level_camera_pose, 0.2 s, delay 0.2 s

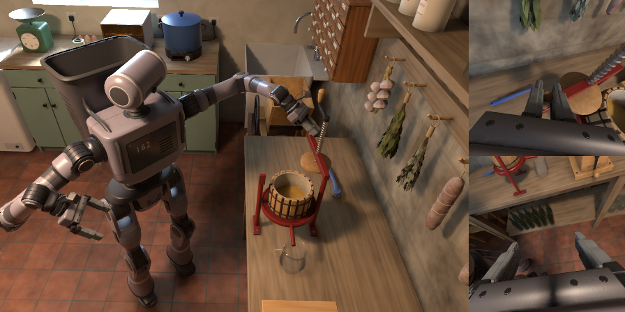R -399 904 700, 74 67 8, 3 10 -99, 94. L 355 853 1147, 72 55 -42, -51 0 -86, 17. Camera 1195, 2 66 75, 100 -3 0
R400726425574567508503510401094 L589713537572555458449500414017

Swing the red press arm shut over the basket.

L580713535573554458450501414013
